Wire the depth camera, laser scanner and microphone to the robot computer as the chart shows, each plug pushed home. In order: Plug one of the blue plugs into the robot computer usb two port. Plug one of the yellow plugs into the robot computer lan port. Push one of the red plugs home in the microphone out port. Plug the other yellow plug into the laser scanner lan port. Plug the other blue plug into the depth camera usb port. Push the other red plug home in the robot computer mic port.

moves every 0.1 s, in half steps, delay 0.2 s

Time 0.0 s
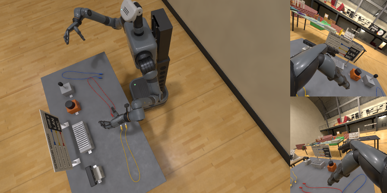C569 R361728454526554420418468452096t517487622i529606624m506607625r482607621e424773539 L429742312425544549555501583096t517513622i529394624m506393625r482393621e511788362

hold
R500494500 L500494500
R500482500e500482500 L500482500e500482500
R500466500e503466500 L500466500e500464503
R501454502e500454500 L501454502e500454500
R503446500e493452501 L501446502e499454493
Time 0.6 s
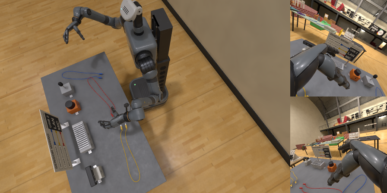C569 R361725454526554420418468452096t517487622i529606624m506607625r482607621e424772539 L429739311425544549555501583096t517513622i529394624m506393625r482393621e511787361

R500452500e496456501 L500452500e501456494
R499458498e500458500 L499458498e500458497
R500460500e500460500 L500460500e500460500
R500460500e500460500 L500460500e498460501
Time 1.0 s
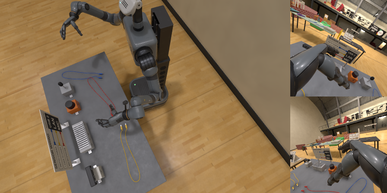C569 R361714454526554420418468452096t517487622i529606624m506607625r482607621e423762539 L429729312425544549555501583096t517513622i529394624m506393625r482393621e511777361

R500468500e507464499 L501468502e501462507
R500484500e509476498 L500484500e502474512
L500496500
hold
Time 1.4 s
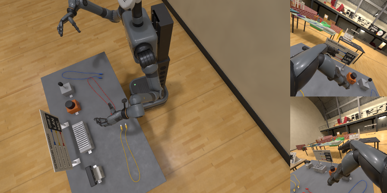C569 R361707454525554420418468452096t517487622i529606624m506607625r482607621e423753539 L429721312425544549556501583096t517513622i529394624m506393625r482393621e511768361

hold
hold
hold
hold
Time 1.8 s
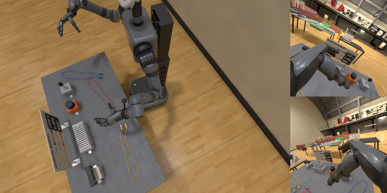C569 R361707454526554420418468452096t517487622i529606623m506607625r482607621e424752539 L429721312425544549555501583096t517513622i529394624m506393625r482393621e511767362

Rr501485501
Rr504457493
Rr505438466
Rr503452449
Rr501478458
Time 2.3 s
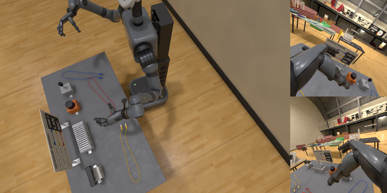C569 R361707454526554420418468452096t517487622i529606623m506607625r485575619e424752539 L429721312425544549555501583096t517513622i529394624m506393625r482393621e511767362

hold
Rr500500492
Rt500501501i500499501m500498500r500501496
R500508500501498502500t500507502i499493501m500493500
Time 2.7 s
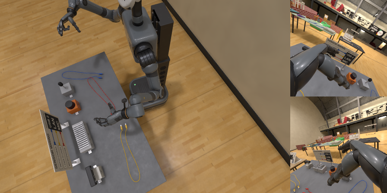C569 R361707454526554420418468452096t517487622i529606623m506607625r487539570e424752539 L429721312425544549555501583096t517513622i529394624m506393625r482393621e511767362

R498518501504498502500t500511502i499489501m500488500
R496536498507494505500t500510501i499486500m500488500
R493554498512492508500t500511500i499488500m500488500
R490576498517488512500t500510500i499488500m500488500
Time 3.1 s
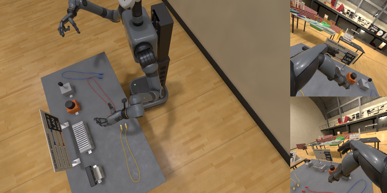C569 R361710454526556421419468451085t517496624i528596625m506598625r487540567e425753539 L429721312425544549555501583096t517513622i529394624m506393625r482393621e511767362

R489592499520486515500t500511500i499487500m500488500
R487602497521484516500t500512500i499488500m500488500
R489606496521484516500t500511500i499488500m500488500
R489608496524484517500t500510500i499488500m500488500
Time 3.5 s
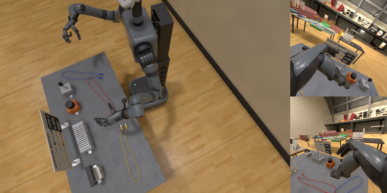C569 R359727454527568432427468439057t517508624i527580625m506583625r487540567e427754540 L429721312425544549555501583096t517513622i529394624m506393625r482393621e511767362

R487608497524484517500t500509500i500495500m500489500
R487608497524484517500t500510500i500495500m500495500
R489608496524484517500t500501500i500498500
R489606496524484517500t501511497i499491498m500493498r500500498
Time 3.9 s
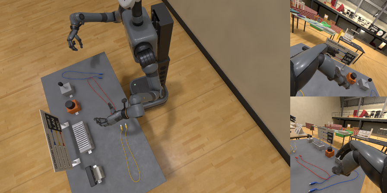C569 R356752453526581448440471426031t517521624i525568625m506568625r487540567e428755539 L429721312425544549555501583096t517513622i529394624m506393625r482393621e511767362

R490608498522484518500t500503500i500499500m500498500r500499500
R490606498522484518500t500508498i500497499m500497499r500500499
R490604498521486516500t499497501i500503501m500502501r500500501
R492590496519488513500t500499501
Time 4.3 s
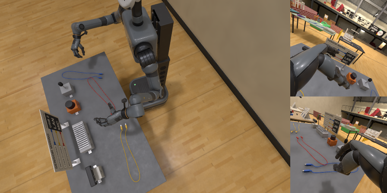C569 R354776453520592466453478415019t517528623i525563624m506564624r487540566e427755538 L429721312425544549555501583096t517513622i529394624m506393625r482393621e511767362

R493572495517490512500t500498501
R496550498512492508500
R497532500507494505500
R499514498503498503500
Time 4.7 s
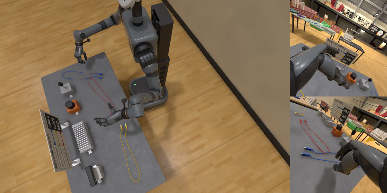C569 R352794453514597480463487408022t517527624i525565625m506565625r487540567e426756535 L429721312425544549555501583096t517513622i529394624m506393625r482393621e511767362

R500504500
hold
hold
hold
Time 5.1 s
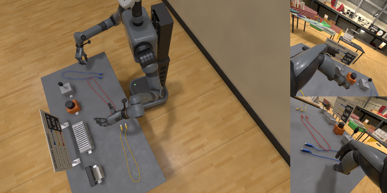C569 R351797453513598482464488407021t517528624i525565625m506565625r487540567e425757534 L429721312425544549555501583096t517513622i529394624m506393625r482393621e511767362

B495500508
B486500523
R503496497 L507498499 B476499542
B468498557
R509494498 L514498499 B464498563
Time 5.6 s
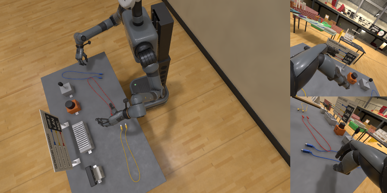C569 R353798450514597482466488407021t517528624i525565625m506565625r487540567e426757533 L434722311424544548553501584096t517513622i529394624m506393625r482393621e516767363

R504498499501498502500 B464498559
B470499549
R494504502 B478499535
R494504502 L490500500 B489500516
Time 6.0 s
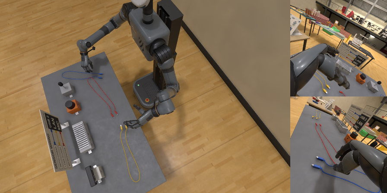C569 R370796431516598485484488402021t517528624i525565625m506565625r487540567e425757525 L476721308416544533538501593096t517513622i529394623m506393625r482393621e545767374

R494504502 L489502499
hold
R497502500499502498500
hold
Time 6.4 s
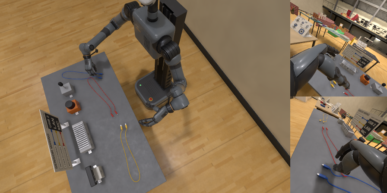C569 R377797425517598487491488401021t517528624i525565625m506565625r487540567e426757523 L490721310414544527531502595096t517513622i529394623m506393625r482393621e555767380

hold
hold
hold
hold
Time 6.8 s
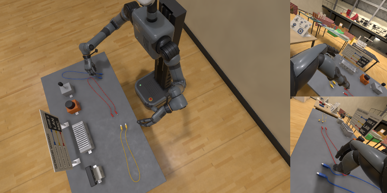C569 R377797426517598486490488401021t517528624i525565625m506565625r487540567e427757523 L489721310415544528532501595096t517513622i529394623m506393625r482393621e555767380

hold
R504506499
R506516498500498500500
R509532495500496500500
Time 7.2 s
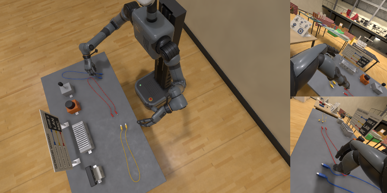C569 R376797425517598486490488401021t517528624i525565625m506565625r487540567e426757523 L489721309415544528532501595096t517513622i529394623m506393625r482393621e555767380

R512544493500494500500
R515552490500494500500
R514550491500496500500
R512542496501496502500
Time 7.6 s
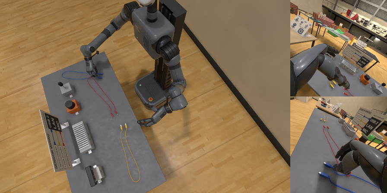C569 R378803424518598486493488401021t517528624i525565625m506565625r487540567e427758522 L489721309415544528532501595096t517513622i529394623m506393625r482393621e555767380

R507534496
R503528497
R500522500
R500516500
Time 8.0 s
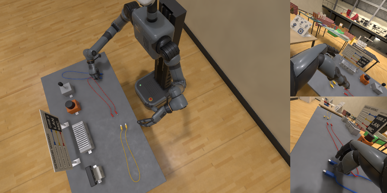C569 R381813423518598488496488401021t517528624i525565625m506565625r487540567e429760519 L489721309415544528532501595096t517513622i529394623m506393625r482393621e555767380

R500510500
hold
hold
Rt499500500
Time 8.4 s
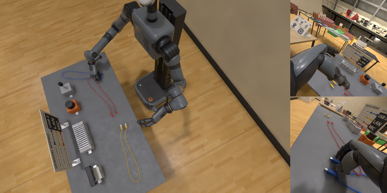C569 R381816423517598487495488401021t517528624i525565625m506565625r487540567e429761519 L489721309415544528532501595096t517513622i529394623m506393625r482393621e555767380

hold
Rt499503500i500497500m500497500
Rt499505500i500495500m500495500
Ri499495500m500495500
Rt500504500i499494500m500495500
Rt500504500i499494500m500495500
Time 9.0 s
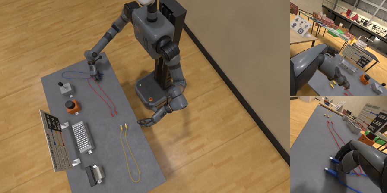C569 R381816423517598488495488401014t517531624i525562625m506562625r487540567e429761519 L489721309415544528532501595096t517513622i529394623m506393625r482393621e555767380

Rt500504500i499494500m500494500
Rt500504500m500494500
Rt500501499i500497499m500499499
Rt501510496i500494497m500496497r500500499
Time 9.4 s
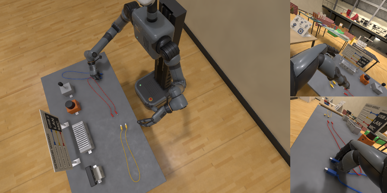C569 R381816423517598487495488401006t517534624i524556626m506556625r487540567e429761519 L489721309415544528532501595096t517513622i529394623m506393625r482393621e555767380

R501502502t502519493i499490496m500493495r500500497
Rt503524491i499488495m500490495
R500498500r500500497
R500494500i499487495m500490495r500500497
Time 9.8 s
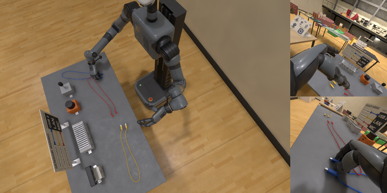C569 R381817423517598488495488401004t516535623i524555625m506555624r487540565e429761519 L489721309415544528532501595096t517513622i529394624m506393625r482393621e555767380

R500484500r500500497
R500476500r500500497
R495466504500506497500
R485456510499514493500t503523491m500489495r500501497
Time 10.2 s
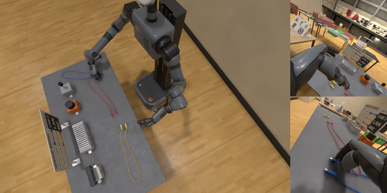C569 R381814423517598487495488401003t516536623i524555625m506555624r487540561e429761519 L489721309415544528532501595096t517513622i529394623m506393625r482393621e555767380

R472448520501526486500
R461446532504540479500
R449446542503556472500r500501498
R438444551501568466500
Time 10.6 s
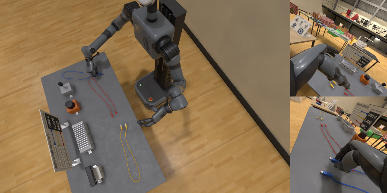C569 R377804426523596485480490403003t516536623i524555625m506555624r487541558e429759522 L489721309415544528532501595096t517513622i529394623m506393625r482393621e555767380

R435448556498572463500
R436450558497574461500
R437452556493574459500
R439452555490574462500
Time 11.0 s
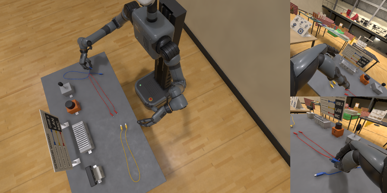C569 R364792437536588470434501425003t516536623i524555625m506555624r487542556e430758527 L489721309415544528532501595096t517513622i529394623m506393625r482393621e555767380

R442454555487574462500
R445454553483574460500
R445456553481574458500
R445458553479574458500
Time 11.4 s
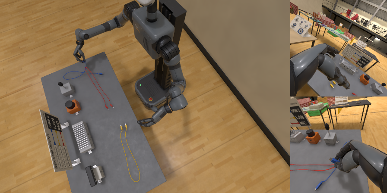C569 R351781448535573441407521470003t516536623i524555625m506555624r487542556e433758530 L489721309415544528532501595096t517513622i529394623m506393625r482393621e555767380

R445456553476576461500
R448456550476574461500
R451458548473572460500
R453458544471572462500
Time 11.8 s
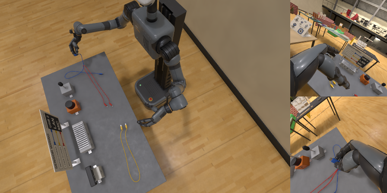C569 R339771459514552416414548516003t516536623i524555625m506555624r487542556e436760529 L489721309415544528532501595096t517513622i529394623m506393625r482393621e555767380

R455460542470570463500
R456460541468568464500
R455460540467570463500
R456460538468570464500
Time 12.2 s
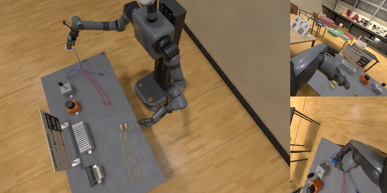C569 R327761469478532408447575539003t516536623i524555625m506555624r487542556e434762523 L489721309415544528532501595096t517513622i529394623m506393625r482393621e555767380

R457460535467568465500
R458460534467566465500
R463464528470558470500
R469470523475548476500
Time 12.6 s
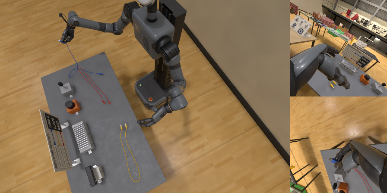C569 R317752478441521422490594533003t516536623i524555625m506555624r487542556e429762514 L489721309415544528532501595096t517513622i529394623m506393625r482393621e555767380

R479480515483534483500
R488488510491520489500
R494494505496510495500
hold
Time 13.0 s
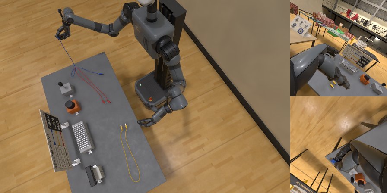C569 R310747483422521441513598517003t516536623i524555625m506555624r487542556e421758506 L489721309415544528532501595096t517513622i529394623m506393625r482393621e555767380

hold
hold
hold
B500500504
B500500511
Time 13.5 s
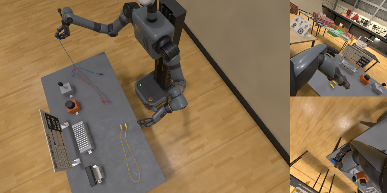C569 R310746483421521443515598515003t516536623i524555625m506555624r487542556e420758505 L489721309415544528532501595096t517513622i529394624m506393625r482393621e555767380

B500500521
R500498497 B500500530
L503500497 B500500538
L504500499 B500500546
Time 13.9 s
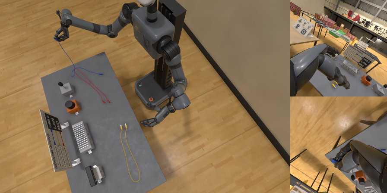C569 R309746475423521439514598516003t516536623i524555625m506555624r487542556e419758502 L495721309414544524528501596096t517513622i529394623m506393625r482393621e557767381

R500500497 B500500552
B500500558
B500500563
B500500569
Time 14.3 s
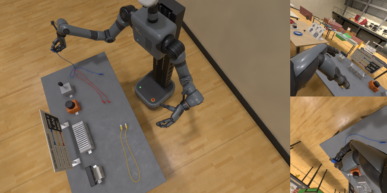C569 R309746445433521429512598518003t516536623i524555625m506555624r487542556e414758489 L517721307411544512514501599096t517513622i529394623m506393625r482393621e567767387

R502498499 L503500500 B500500573
L503500500 B499500578
B499500581
B500500583
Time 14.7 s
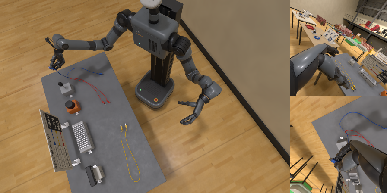C569 R316746402449521417508598520003t516536623i524555625m506555624r487542556e411758468 L549721311410544493493501600096t517513622i529394623m506393625r482393621e581767399

R502500499 B500500584
B500500584
B500500584
B500500582
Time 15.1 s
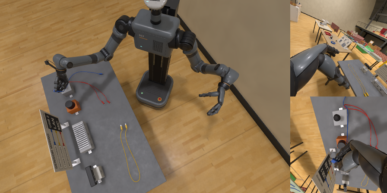C569 R337746355471521407503598521003t516536623i524555625m506555624r487542556e412758443 L585721324415544471469501595096t517513622i529394623m506393625r482393621e594767417

B499500579
B499500576
B500500572
B500500566
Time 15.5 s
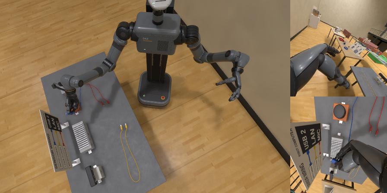C569 R367746316494521402497598521003t516536623i524555625m506555624r487542556e419758418 L615721345424544452447501585096t517513622i529394623m506393625r482393621e602767438

R498500501 B500500561
B500500555
B500500548
R497500503 L499500498 B500500540
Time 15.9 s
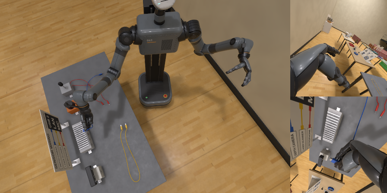C569 R398746290513521403493598520003t516536623i524555625m506555624r487542556e430758400 L636721367435544438431501573096t517513622i529394623m506393625r482393621e605767456

B500500532
B500500524
R497500500 B500500516
R496500501 L497500500 B500500508
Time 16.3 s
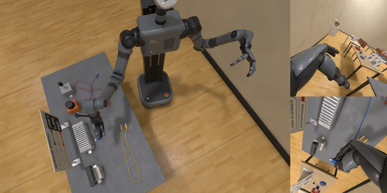C569 R418746278524521405491598520003t516536623i524555625m506555624r487542556e438758390 L646721382443544431423501564096t517513622i529394623m506393625r482393621e604767468

hold
R498500501 L499498498
hold
hold
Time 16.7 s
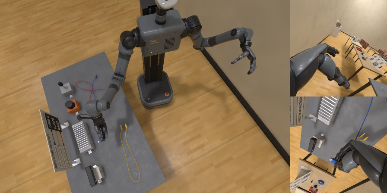C569 R422746276526521406490598519003t516536623i524555625m506555624r487542556e440758388 L647721384444544429422501562096t517513622i529394623m506393625r482393621e604767471

hold
hold
hold
R498508501
